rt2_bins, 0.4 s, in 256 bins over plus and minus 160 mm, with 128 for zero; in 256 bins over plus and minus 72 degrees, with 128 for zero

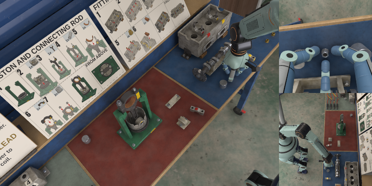R 425 -262 17, -1 -1 -100, 61 79 -1, 27, tips 0 -22 147, 19 10 147, -19 11 147. Base. Camera 188 358 863, 48 -28 -83, -70 -70 -17

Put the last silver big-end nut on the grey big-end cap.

0 128 129 125 128 127 127 217 128 133 128 125 126 128 131 126 129 128 128 128
